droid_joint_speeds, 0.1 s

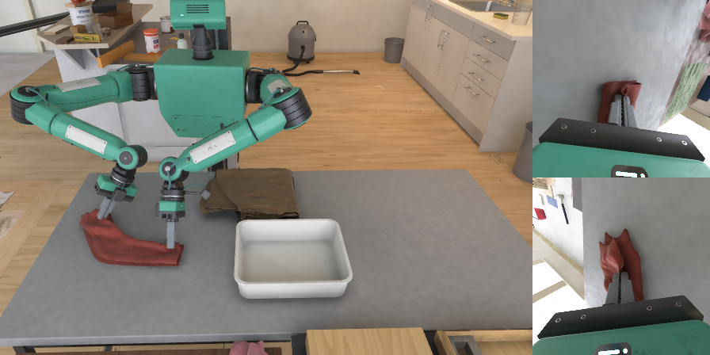R joints 99 36 -111 115 -116 97 43, 576 -231 31, 34 -47 -81, -47 66 -58, 2. L joints 105 14 -118 96 62 -62 6, 684 14 31, 59 2 -81, 81 2 59, 2. Torso joints 506. Base. Camera 1509 338 815, -83 -6 -55, -8 100 1

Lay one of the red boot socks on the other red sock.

[-0.01, -0.05, -0.04, 0.05, -0.07, 0.03, 0.02, 0.97, 0.00, 0.04, -0.01, 0.10, -0.05, -0.02, 0.07, 0.98, 0.000, 0.000, 0.000, 0.00]
